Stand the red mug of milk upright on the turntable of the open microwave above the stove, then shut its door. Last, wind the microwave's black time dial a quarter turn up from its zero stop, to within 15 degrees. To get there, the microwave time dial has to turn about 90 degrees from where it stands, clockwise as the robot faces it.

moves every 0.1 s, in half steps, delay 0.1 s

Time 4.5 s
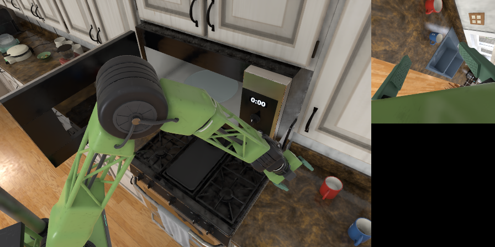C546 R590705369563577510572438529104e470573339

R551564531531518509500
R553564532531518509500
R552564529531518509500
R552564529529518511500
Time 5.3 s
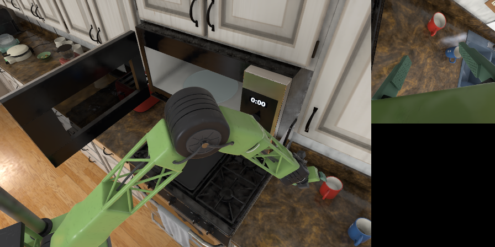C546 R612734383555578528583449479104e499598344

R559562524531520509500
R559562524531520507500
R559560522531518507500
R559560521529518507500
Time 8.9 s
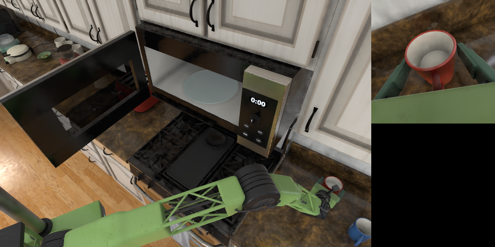C546 R666794410569538562567500426089e544687352

hold
hold
hold
hold
R500492500
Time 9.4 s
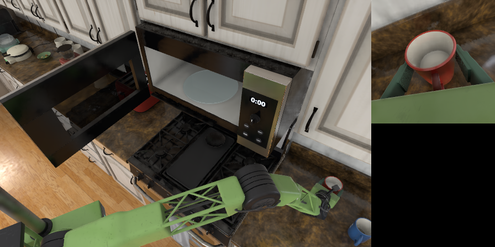C546 R666794410569538562567500426079e544687352

R500482500
R498464498
R493450493
R483440483
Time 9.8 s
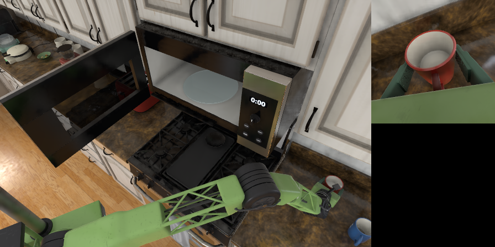C546 R665790410568538562567500426079e543684351

R472438475
R458440460
R446446450
R443452445
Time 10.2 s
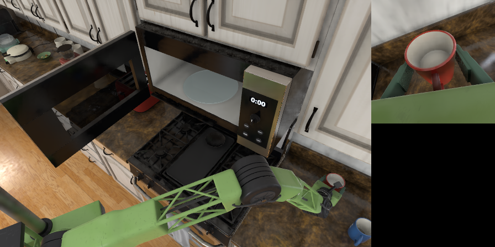C546 R660778404569538562567500426079e540668348

R444456448
R453466455
R461474465
R474482477
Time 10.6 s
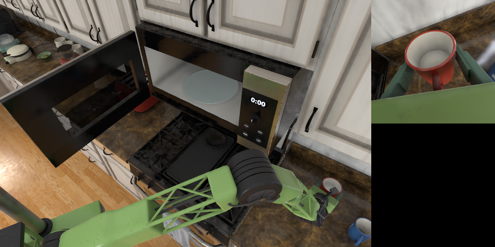C546 R648769393569538562567500426079e536653341

R484488487
hold
hold
R500500498
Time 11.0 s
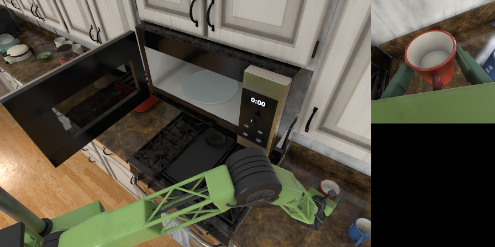C546 R644766389568538562567500426079e535648339

hold
hold
hold
B498499503
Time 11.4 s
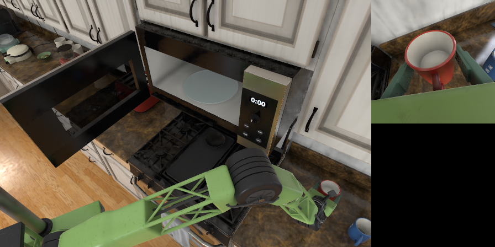C546 R644767389568538562567500426079e535648338

B493496509
B484491519
B475487529
B467484538
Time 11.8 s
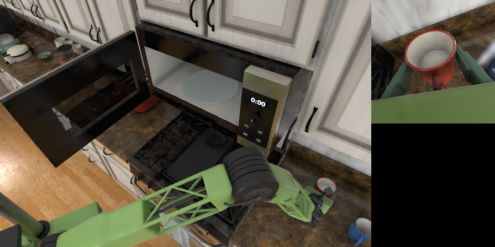C546 R640767394567538564569500428079e532648340

B460482546
B453481553
B447480559
B443481563
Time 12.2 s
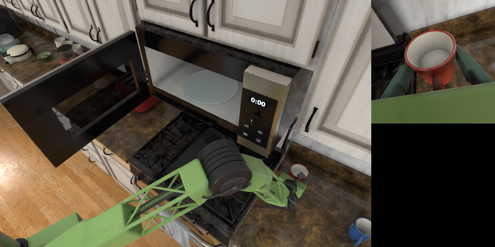C546 R613767416557538573578500438079e513648349

B439484565
B437486566
B437489566
B439493563
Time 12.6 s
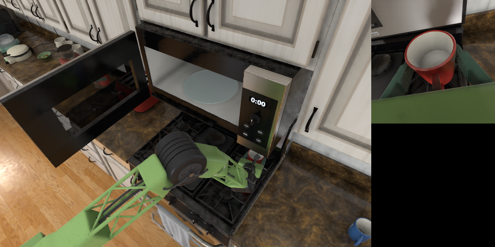C546 R565767444542538582589500455079e481648358

B443496559
B448499555
B455501548
B462503540
